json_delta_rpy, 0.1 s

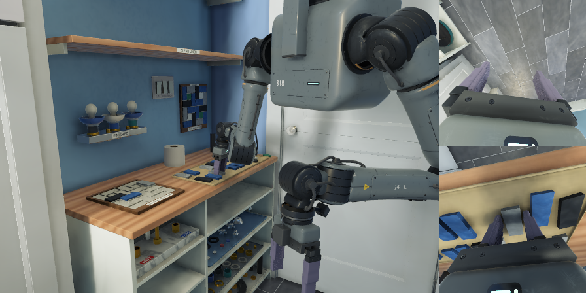R -3 -644 26, 8 -13 -99, 85 52 0, 45. L 267 218 55, 9 5 -99, 2 100 5, 94. Base. Camera 677 685 465, -45 -87 -21, -89 46 0

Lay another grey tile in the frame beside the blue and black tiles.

{"right": {"grip": 0.28}}
